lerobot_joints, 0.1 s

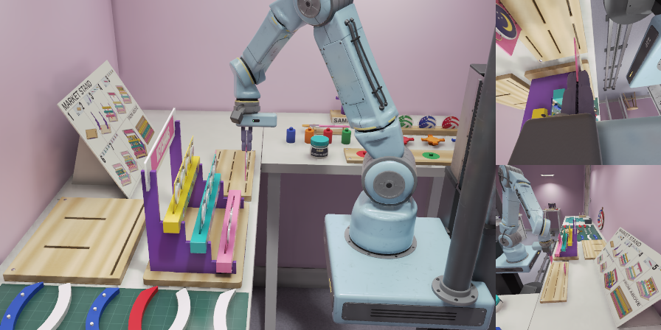R joints 10 20 -31 120 9 65 14, 391 -186 951, 0 26 -97, -100 -1 0, 1. Torso joints 466. Base. Camera 308 1057 1498, 6 -90 -44, -100 -6 0
{"j1.pos": 9.8, "j2.pos": 20.3, "j3.pos": -31.4, "j4.pos": 120.1, "j5.pos": 8.6, "j6.pos": 65.3, "j7.pos": 13.8, "grip.pos": 1, "t1.pos": 466.0, "forward.pos": 0.0, "left.pos": 0.0, "turn_left.pos": 0.0}

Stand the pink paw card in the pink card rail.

{"j1.pos": 7.2, "j2.pos": 15.9, "j3.pos": -31.8, "j4.pos": 117.9, "j5.pos": 3.8, "j6.pos": 71.0, "j7.pos": 17.3, "grip.pos": 0, "t1.pos": 465.9, "forward.pos": 0.0, "left.pos": 0.1, "turn_left.pos": 0.0}
